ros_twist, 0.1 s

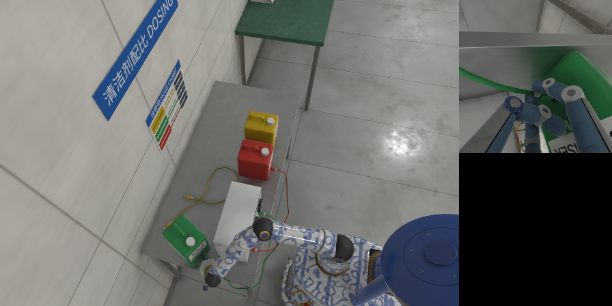R 643 152 852, 36 -39 -85, 82 -31 49, 16, tips 0 28 101, 9 -2 144, -10 -2 144. Base. Camera 293 473 2559, 21 -49 -85, -96 -28 -8

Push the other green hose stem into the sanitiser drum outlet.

twist: {linear: {x: 0.024, y: -0.006, z: 0.005}, angular: {x: 0.00, y: 0.00, z: 0.00}}
gripper: {position: 0.016}
thumb: {thumb_x: 0.000, thumb_y: 0.000, thumb_z: 0.000}
index: {index_x: 0.000, index_y: 0.000, index_z: 0.000}
middle: {middle_x: 0.000, middle_y: 0.000, middle_z: 0.000}
cmd_vel: {linear: {x: 0.000, y: 0.000}, angular: {z: 0.00}}
